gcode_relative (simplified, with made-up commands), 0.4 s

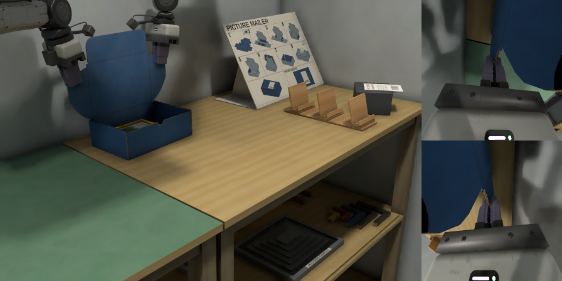R 428 -237 193, -3 20 -98, 100 10 -1, 2. L 400 60 193, 1 -20 -98, -99 -10 1, 2. Base. Camera -703 603 488, 68 -63 -37, -68 -73 -2

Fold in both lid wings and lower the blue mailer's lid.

T1 G91 G1 X-8.6 Y-0.5 Z0.0 A0.4 B-0.6 C-9.3 S0.0
T2 G91 G1 X-8.3 Y-1.8 Z0.0 A-0.2 B-0.7 C9.3 S0.0
